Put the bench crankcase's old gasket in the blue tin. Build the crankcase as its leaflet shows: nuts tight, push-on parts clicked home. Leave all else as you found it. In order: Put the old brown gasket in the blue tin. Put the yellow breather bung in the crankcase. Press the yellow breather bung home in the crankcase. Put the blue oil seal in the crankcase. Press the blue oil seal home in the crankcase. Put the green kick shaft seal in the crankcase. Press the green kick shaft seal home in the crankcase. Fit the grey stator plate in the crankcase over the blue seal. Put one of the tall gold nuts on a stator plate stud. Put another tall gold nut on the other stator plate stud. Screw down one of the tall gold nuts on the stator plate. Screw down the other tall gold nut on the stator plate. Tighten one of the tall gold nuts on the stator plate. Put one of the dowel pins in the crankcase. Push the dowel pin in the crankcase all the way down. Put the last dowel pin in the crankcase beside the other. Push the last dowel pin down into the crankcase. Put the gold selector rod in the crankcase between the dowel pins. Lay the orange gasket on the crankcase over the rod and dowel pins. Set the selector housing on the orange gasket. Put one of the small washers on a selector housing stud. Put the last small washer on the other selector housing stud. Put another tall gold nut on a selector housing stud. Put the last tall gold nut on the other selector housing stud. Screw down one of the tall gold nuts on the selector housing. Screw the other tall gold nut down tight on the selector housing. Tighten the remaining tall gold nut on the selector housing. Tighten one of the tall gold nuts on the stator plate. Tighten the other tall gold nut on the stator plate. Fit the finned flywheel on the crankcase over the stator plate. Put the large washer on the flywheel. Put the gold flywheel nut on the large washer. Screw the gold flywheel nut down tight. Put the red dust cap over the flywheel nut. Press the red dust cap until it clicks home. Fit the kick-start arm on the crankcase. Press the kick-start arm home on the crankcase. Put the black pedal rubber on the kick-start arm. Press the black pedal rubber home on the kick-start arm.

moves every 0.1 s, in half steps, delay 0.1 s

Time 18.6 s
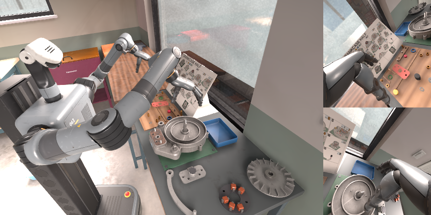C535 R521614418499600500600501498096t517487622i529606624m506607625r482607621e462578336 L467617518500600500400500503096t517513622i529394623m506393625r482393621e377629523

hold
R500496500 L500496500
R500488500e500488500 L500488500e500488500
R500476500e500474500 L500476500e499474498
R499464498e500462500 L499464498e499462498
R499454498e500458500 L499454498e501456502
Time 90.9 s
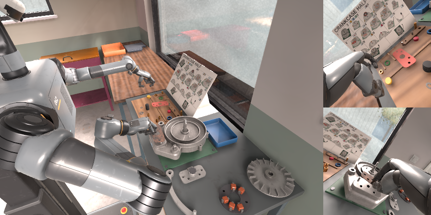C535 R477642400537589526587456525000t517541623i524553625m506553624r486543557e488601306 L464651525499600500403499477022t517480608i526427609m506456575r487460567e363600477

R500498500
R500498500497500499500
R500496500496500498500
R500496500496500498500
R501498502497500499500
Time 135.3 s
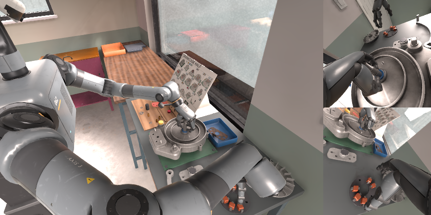C535 R559652338500600499522501598096t517487622i529606623m506607625r487540566e486569273 L521657415495600495416498554007t517470607i525437609m506456575r487460567e419613460

hold
L500500500
L500508500
L500518500
L499524498
L497534499500500500500
L497540499t500498501i500501501r500500499
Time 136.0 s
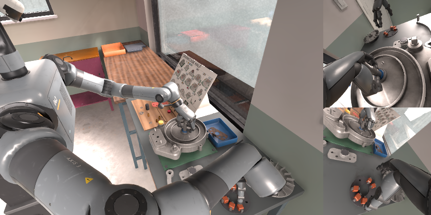C535 R558651338500600499522501598096t517487622i529606623m506607625r487540566e486569273 L521658415496600495416500554006t517470606i525438607m506456575r487460567e419613459

L497544499t501496500i500503500m500500497r500500497
L497544499
Lm500500497r500500497
L497544499m500500497r500500497
R507504500 L499544498t500497502m500500497r500500497
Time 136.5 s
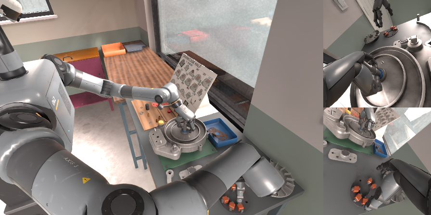C535 R558651338500600499522501598096t517487622i529606623m506607625r487540566e486569273 L521659415498600494416501553006t517470604i525437606m506456571r487460563e418613459

hold
Lm500500497r500500497
L499542498
L497542499
Lm500500497r500499498
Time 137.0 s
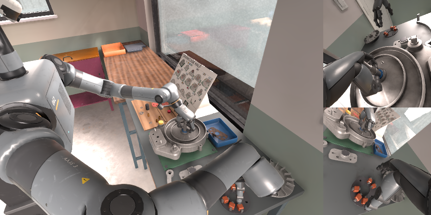C535 R557651338500600499522501598096t517487622i529606623m506607625r487540566e486569273 L521659415497600494416501553006t517470604i525437606m506456567r487460559e419613459

R508506502
hold
Lm500499498r500499499
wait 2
L499532498t501497501i500502501r500499499
L499518498t500499500i500501500r500501500
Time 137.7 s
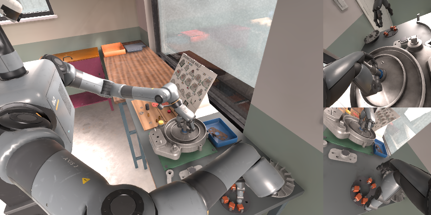C535 R558651338500600499522501598096t517487622i529606623m506607625r487540566e486569273 L521659415497600494415501553007t517470605i525437606m506455564r487458557e419613459

L499500498t500501500i500499500m500500501r500501500
L499478498t500502500i500498500
L499458498t500503501i500497500
L497446499t500503501
L497448499t500502500m500501500r500500501
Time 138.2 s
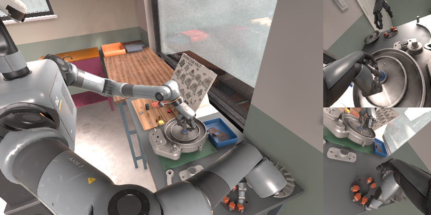C535 R559652338500600499522501598096t517487622i529606623m506607625r487540566e485569273 L521653415495600495416499554010t517472605i526435606m506455564r487459557e419611461

L500452500t500503500i500498501m500501505r500501505
R501502502 L501454502t500502501i500497502m500500506
L499458503t500502502m500500506r500501506
L500466500m500500506r500500505
R499500498 L499476498i500499501r500500504
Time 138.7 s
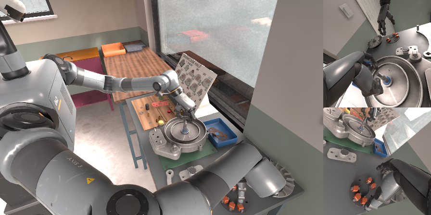C535 R559652338500600499522501598096t517487622i529606623m506607625r487540566e486569273 L521640415496600495416499554015t517475607i526432608m506456571r487460563e421608463

L499488498
hold
Lm500500501r500500501
L500500500
hold
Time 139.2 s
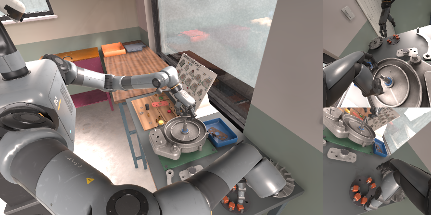C535 R559652338500600499522501598096t517487622i529606623m506607625r487540566e486569273 L521638415495600495416499554015t517476607i526431609m506456575r487460567e421607463

hold
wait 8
L496504512500498500500t500501500i500499500
L492508526500494500500t500506500i500495500
L486512542502490499500
L482514558502488499500
